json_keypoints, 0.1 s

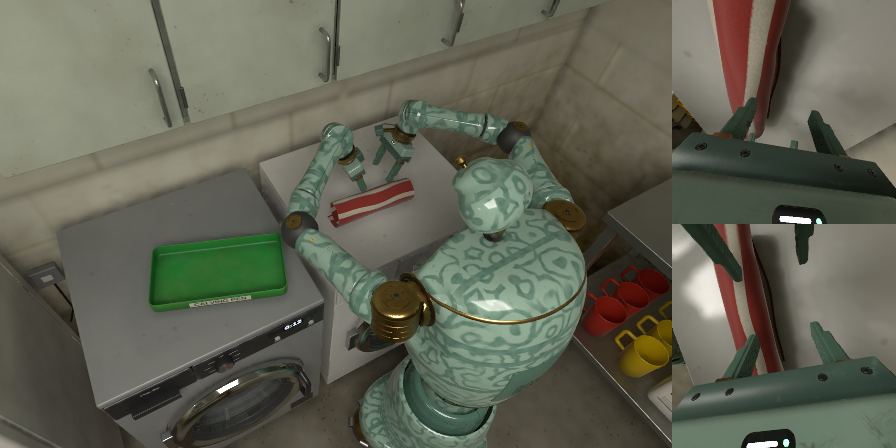R 583 -78 94, 2 38 -93, 100 -5 0, 70. L 588 18 94, -2 -38 -92, 100 -4 0, 71. Base. Camera -198 601 1105, 51 -34 -79, -50 -87 5
{"right": {"points": [581.3, -123.1, 205.0, 538.5, -75.6, 93.9, 628.3, -80.1, 93.9]}, "left": {"points": [590.4, 63.7, 204.9, 633.4, 15.7, 94.0, 542.8, 19.7, 94.2]}, "base": [0.0, 0.0, 0.000]}

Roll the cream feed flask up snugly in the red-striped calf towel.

{"right": {"points": [543.8, -121.6, 210.3, 502.3, -74.0, 99.4, 589.1, -78.3, 99.1]}, "left": {"points": [553.3, 64.2, 210.3, 594.1, 16.4, 99.3, 507.5, 20.3, 99.6]}, "base": [0.1, 0.0, 0.000]}
